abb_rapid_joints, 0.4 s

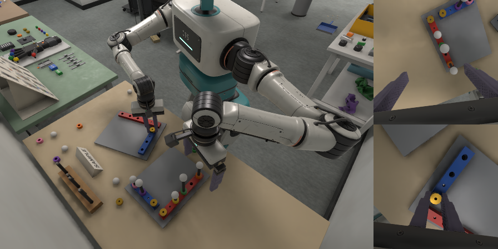R joints 72 6 -92 99 -108 89 24, 348 46 44, 0 0 -100, 93 -37 0, 24. L joints 94 92 -77 126 -80 103 -142, 310 400 228, 0 0 -100, 6 -100 0, 128. Torso joints 346. Base. Camera 489 645 804, -30 -56 -77, -88 47 0
T_ROB_R: MoveAbsJ [71.8,6.2,-91.6,98.7,-108.3,89.2,24.5], vmax, fine, tool0;
T_ROB_R: g_MoveTo 23.9;
T_ROB_L: MoveAbsJ [93.6,91.8,-77.4,125.8,-80.5,102.9,-141.5], vmax, fine, tool0;
T_ROB_L: g_MoveTo 128.0;
Set_torso [345.7];
Set_base [0.0,0.0,0.0];

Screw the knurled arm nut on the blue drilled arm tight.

T_ROB_R: MoveAbsJ [67.2,6.2,-87.0,98.7,-112.3,93.6,74.0], vmax, fine, tool0;
T_ROB_R: g_MoveTo 19.9;
Set_base [-0.1,0.0,0.0];
